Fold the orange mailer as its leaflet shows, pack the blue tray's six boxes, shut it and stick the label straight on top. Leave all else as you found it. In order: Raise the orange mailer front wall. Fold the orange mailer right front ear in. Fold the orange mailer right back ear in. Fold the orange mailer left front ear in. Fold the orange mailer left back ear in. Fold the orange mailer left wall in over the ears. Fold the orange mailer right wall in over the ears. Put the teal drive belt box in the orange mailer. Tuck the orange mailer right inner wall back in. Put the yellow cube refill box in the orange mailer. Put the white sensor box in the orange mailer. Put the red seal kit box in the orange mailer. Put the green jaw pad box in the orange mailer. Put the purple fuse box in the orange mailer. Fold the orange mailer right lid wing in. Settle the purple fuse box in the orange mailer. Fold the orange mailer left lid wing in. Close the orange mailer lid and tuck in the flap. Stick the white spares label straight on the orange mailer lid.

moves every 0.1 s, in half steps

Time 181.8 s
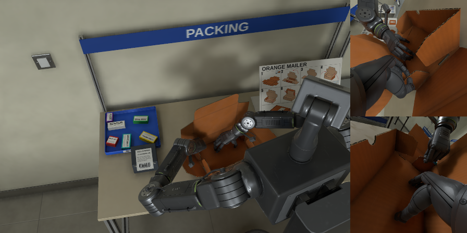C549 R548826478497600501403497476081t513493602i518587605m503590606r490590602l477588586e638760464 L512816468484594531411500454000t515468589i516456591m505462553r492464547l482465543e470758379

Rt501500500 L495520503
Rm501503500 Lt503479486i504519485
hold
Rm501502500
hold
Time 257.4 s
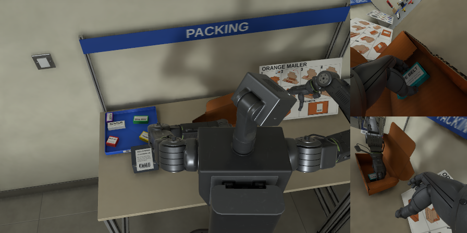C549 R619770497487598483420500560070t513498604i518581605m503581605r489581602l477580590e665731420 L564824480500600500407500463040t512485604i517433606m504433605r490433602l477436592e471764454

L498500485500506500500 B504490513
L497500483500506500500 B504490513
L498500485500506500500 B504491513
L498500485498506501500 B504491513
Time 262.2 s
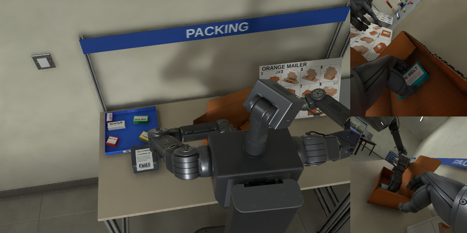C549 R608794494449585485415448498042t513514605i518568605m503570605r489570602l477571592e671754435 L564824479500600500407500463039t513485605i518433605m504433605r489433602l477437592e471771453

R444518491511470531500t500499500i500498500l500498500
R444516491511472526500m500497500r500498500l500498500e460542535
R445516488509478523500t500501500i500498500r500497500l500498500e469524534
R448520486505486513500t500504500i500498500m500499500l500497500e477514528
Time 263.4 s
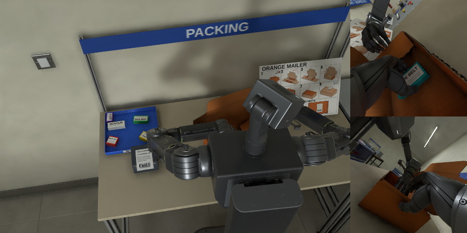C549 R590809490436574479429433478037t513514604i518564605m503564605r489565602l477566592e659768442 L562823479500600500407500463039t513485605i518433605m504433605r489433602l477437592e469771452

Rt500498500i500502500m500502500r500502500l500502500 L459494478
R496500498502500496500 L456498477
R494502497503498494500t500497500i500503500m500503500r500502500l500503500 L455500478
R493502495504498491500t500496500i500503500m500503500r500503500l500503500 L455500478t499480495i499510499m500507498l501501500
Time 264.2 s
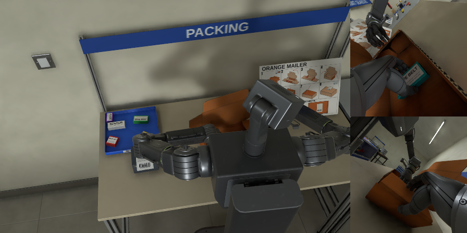C549 R588810489442579480425439474050t513507604i518570605m503570605r489571602l477572592e659767443 L548824472500600500407500463039t512485605i517433605m503433605r489433602l477437592e455769444

R493502495503498489500t500499500r500502500 L489516493t500478494
R490508494506498483500t500499500i500502500m500502500r500503500l501500500 L495512496l499500500
R484512493507500477500t500499500i500502500m500502500l500501500 L496512498498500501500i500513498m501508498r501504500l499501500
R480514493512500472500l500501500e507482508 Lt501476493i500515498m501510498
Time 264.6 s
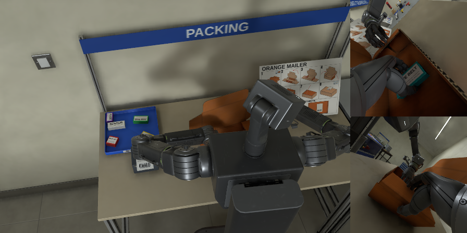C549 R587812489450585482420447472055t513506604i518573605m503573605r489574602l477574592e659766444 L547825472500600501407501464039t512484604i517432605m503432605r489433602l477436592e455769443

R480516493511500471500t500501500i500499500m501500500r500498500l500499500 Lt501474493
R484528493511500468500t500509500i500495500m500496501 Lt501474492
R487540494512500465500t501520498i499489500m500493501 Ll500501500
R493540495509500472500t502529495i499482499m500488501 Lt501475493i500514498
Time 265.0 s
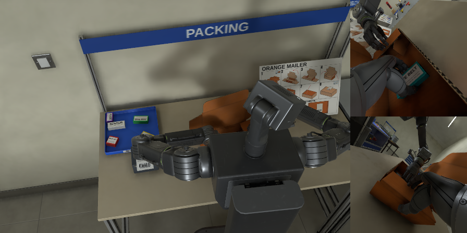C549 R585812488464593488413462469052t513512604i518576605m503577603r489573602l477573592e660762446 L547825471500600501407500463039t512484604i517432605m504433605r490433602l477436592e455769443

R494542497t502522496i499482500m500488501r500494500l500496500 Lt501477494m500509499
Rt501514497i499483500m500487501r500491500l500494500 Li500513498
R498502504500500500500t501511498i499484500m500488501 L498502504500500500500t501478495i500512499m500508499
hold
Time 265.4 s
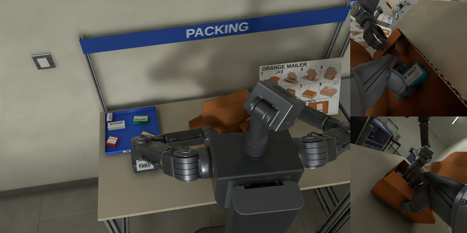C549 R585812488465593489413464468051t513514604i518577604m503579603r489574602l477568592e660762446 L547825471500600501407501463039t512484604i517433605m503433605r490433602l477437592e455769443

Rt501511498
hold
hold
R501500502495504507500 L498506501t500479495i500511499l499500500
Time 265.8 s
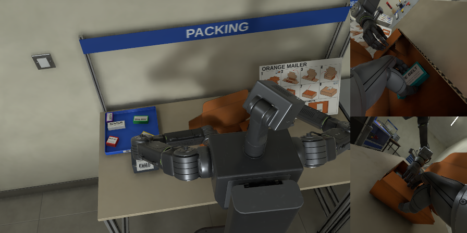C549 R585812489465593489413463468049t514513604i517573605m503575604r489569602l477567592e661762446 L547825472500600501407501463039t513485604i517433605m503433605r490434602l477437592e454769443

R503494505490506522500t500508499i500491500m500493500r500498500l500502500 L500510500t500480495m501507498
R506488506485510534500t499498500i500498501m500498501r500503500l500507500 L500512500t500481496i500510499
R503482505486510536500t499490500i500506500m500504501r500508500 L499514498
R493484500490506527500t499487500 Lt500477495i500511499r500503500
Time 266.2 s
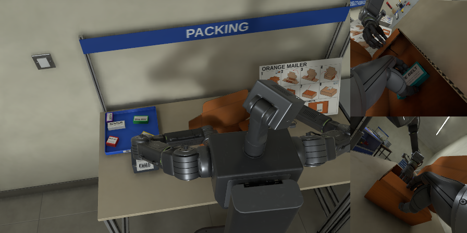C549 R585810489449584484419446475048t513511604i517570605m503572605r489571602l477574592e660765443 L547825472500600501407501463039t513485604i517433605m504434605r490434602l477437592e454769443

R483486494494502517500t499494500i500501500m500499500r501500500l500499500 Lt500476494m500507499
R473488490t500496500i500501500m501500500r500501500l500502500 Lt500474493i500512498
R472492488m500501500l500501500 Lr500504499
R479494492m500501500l500502500 Lt500473493i500513498m500508499
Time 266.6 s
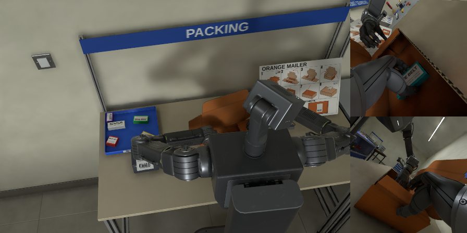C549 R581807488442580483424440477060t513501604i517574605m504573605r489574602l477575592e659767443 L547825472500600502407501463039t513485604i517433605m504434605r490434602l476437592e454769443

Rt500502500 Lt500473492l501500500
Rt500503500
Rt500504500
Lt500475493i500512498l499501500
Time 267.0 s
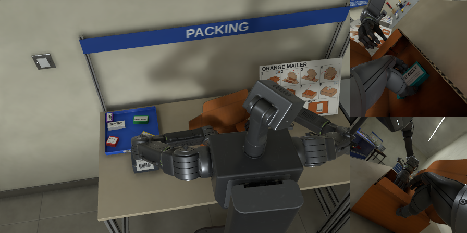C549 R580807488442580483423440477059t513502604i517574605m503574605r489574602l477575592e659767443 L547825472500600502407501463039t513485604i517433605m504434605r490434602l477436591e454769443

Rt500504500
Lt500477494i500511499m500507499r500503500
Rt500504500 Lt500478495i500510499
Rt499505501 Lm500506499l500499500
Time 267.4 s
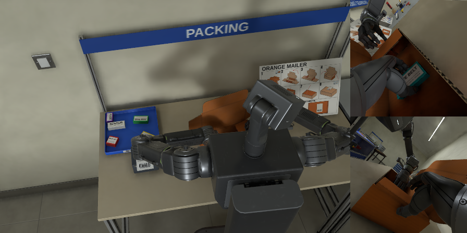C549 R580807488442580483424440477058t513503604i517574605m503574605r489574602l477575592e659767443 L547825472500600502407501463039t513485604i517433605m503434605r490434602l477437591e454769443

R497500499
R496500498
R494506497502500492500t500504500e501490506 Ll500501500
R492516493507498480500
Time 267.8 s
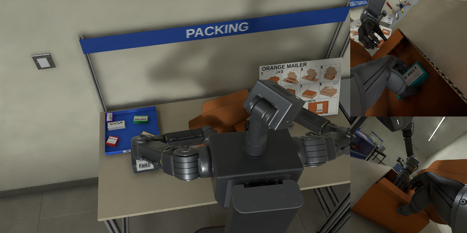C549 R580807488443580483423440477056t512505605i517574605m503574605r489574602l477575592e659767443 L547825472500600502407501463039t513485604i517433605m503434605r490434602l477436591e454769443

R488526491510496466500 Lt500476494i500511499
R487532489512494461500t500501500
R489534493513494462500t500503500i500498500m500499500r500495500l500496500 L499512498
R494538497511496468500t501508500i500495500m500498500r500494500l500495500
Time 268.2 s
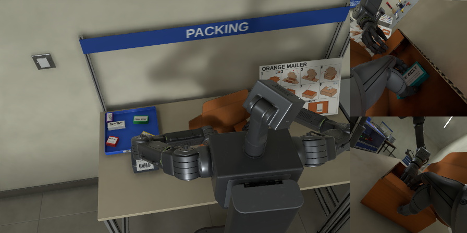C549 R579813486462592487413460471055t512506605i517574605m503574605r489573602l477573592e659764446 L547825472500600502407501463039t513485604i517433605m503434605r490434602l477436591e455769443

R497534499509500476500l499496500
R500522500t501508500i500496500m500498500r500496500l499499499
Rt500508499i500497500m500497499r500496500l499500498
Rt500509499i500496500m500496500l499500498
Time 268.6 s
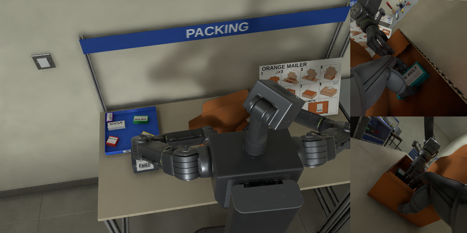C549 R579817487472596491409471470047t512510605i517569605m503571605r489567602l478567594e658764447 L547825472500600502407501463039t513485604i517433605m503434605r490434602l477436591e455769443

R497502499500500500500t501510499i500495500m500496500r500497500l499499498
Rm500497500r500497500l500499499
Rt501507500i500498500m500499500l500499500
R496500498t500505500i500501500
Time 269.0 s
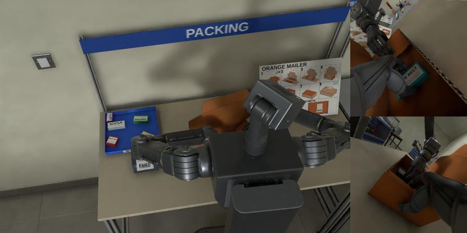C549 R579818487472596491409471470042t512511604i517566605m503567605r489565602l477565592e658764447 L547825472500600502407501463039t513485604i517433605m503434605r490434602l477436591e455769443

Rt500503500m500501500
R499502498t500502500
R500506500500500500500t500501500i500499500m500499500r501500500
R503510501t501503500m500499500l500501500
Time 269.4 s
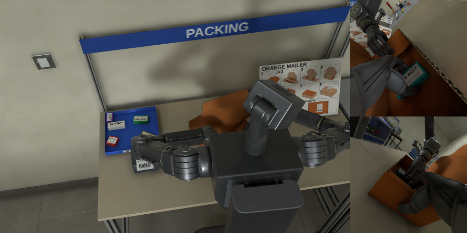C549 R579818487472596491409471470044t512510604i517566605m503568605r489565602l477565592e658764447 L547825472500600502407501463039t513485604i517433605m503434605r490434602l477436591e455769443

R505512501499500498500t501511499i500495500m500498500r500499500l500498500
R506512503t502521496i500490498m500495499r500498500
R506512503t503533490i500483496m500492498r500495499
R505512501t504537486i500481495m500491498r500494499
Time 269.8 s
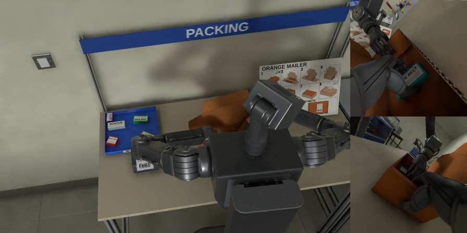C549 R581820487474596491409472470027t513520603i517558604m504562604r490562602l477563592e658764447 L547825472500600501407501463039t513485604i517433605m503434605r490434602l477436591e455769443

R503508501t503531488i500487497
R499506498499500503500t504531486i500487496m500491498r500496500l500494500 Lt502475493i500512498m500506499
R497504499499500505500t503523490i499490497m500492499l500491500
R497504499500500507500t503521491i499488496r500497500 Lt502475494i500510498
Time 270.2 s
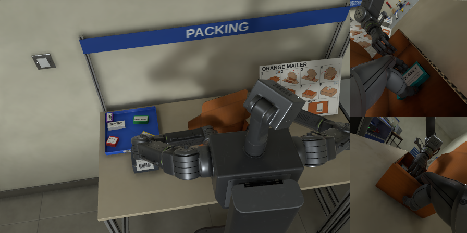C549 R582821488473596491409471470008t513531601i518551603m503553602r490557601l477559592e658765447 L547825472500600501407501463039t513486604i517434605m503434604r490435602l477436591e454769443

R499506498497500506500t502517493i499490497m500498500l500498500
R500506500497500506500t502519492r500498500l500498500
R501506502t502517493i500493498r500498500 L499512498
R503506501499500505500t503524488i500488495m500497499r500497500l501497500
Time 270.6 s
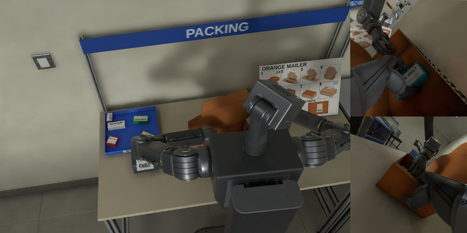C549 R583821488470595490410468470006t513531601i517549603m503551603r490554601l477558592e658765446 L547825472500600502407501463039t513486604i517434605m503434605r490435602l477436591e455769443

R504506502t504526486i500487494r500497499
R504506502498502504500t504528485i500484493m500494498r500497499 Lt502475494i500512499m500507499r500503500
Rt503528485i500484493m500493498r500497499l501497499 Lt502474493i500513498
R503508501
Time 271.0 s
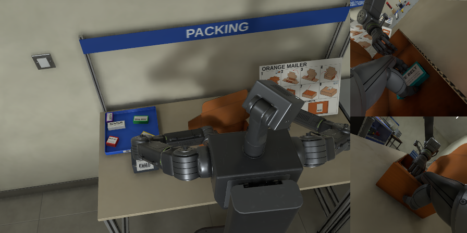C549 R583821488469595490411468469004t514533601i522548603m503550603r490552601l478559592e658766447 L547825472500600502407501463039t513485604i517433605m503434605r489434602l477436591e455769443

R504514500t502525487i495486494m501494498r500498500l499497500 Li500513498
R504522500t501522490i492489496m501496499l499499500 Lt501475494
R504528500498502504500t500518493i493490496m500497499
R505532501t500510497i498494498m500498499r500499500l500498500
